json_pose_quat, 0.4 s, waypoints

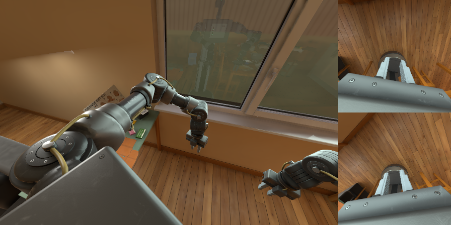R 551 -167 210, 0 10 -100, 6 -99 -10, 29. L 528 197 210, 1 -10 -100, 6 -99 10, 30. Base. Head 41 41. Camera 114 52 859, 57 49 -66, 65 -76 0
{"right": {"position": [0.551, -0.167, 0.210], "rotation": [0.049, -0.998, -0.029, 0.001], "gripper": 0.029}, "left": {"position": [0.528, 0.197, 0.210], "rotation": [0.048, 0.998, 0.031, 0.001], "gripper": 0.030}, "base": [0.000, 0.000, 0.000], "head": [0.710, 0.719]}

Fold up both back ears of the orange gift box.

{"right": {"position": [0.551, -0.165, 0.210], "rotation": [0.048, -0.998, -0.029, 0.001]}, "left": {"position": [0.528, 0.199, 0.209], "rotation": [0.050, 0.998, 0.031, 0.001]}, "base": [0.075, 0.008, 0.231]}
